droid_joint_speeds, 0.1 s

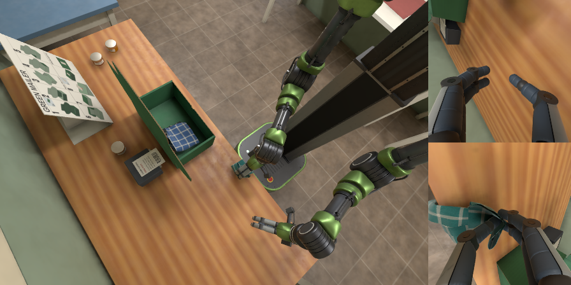R joints -27 1 92 3 -98 28, 495 -41 60, 56 0 -83, 83 0 56, 0, tips 0 -5 147, 12 5 148, -12 5 148. L joints 1 9 92 2 -101 -56, 579 150 132, 38 -55 -74, -43 61 -67, 33, tips 0 25 145, 12 -25 147, -12 -25 147. Torso joints 715. Base. Camera 765 -51 934, -28 -19 -94, -79 60 12

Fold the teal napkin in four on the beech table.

[0.08, 0.23, -0.25, 0.04, -0.12, -0.07, 1.00, 0.000, 0.000, 0.000, 0.000, 0.000, 0.000, 0.000, 0.000, 0.000, 0.00, 0.00, 0.00, 0.00, 0.00, 0.00, 0.74, 0.000, 0.000, 0.000, 0.000, 0.000, 0.000, 0.000, 0.000, 0.000, 0.000, 0.000, 0.000, 0.00]
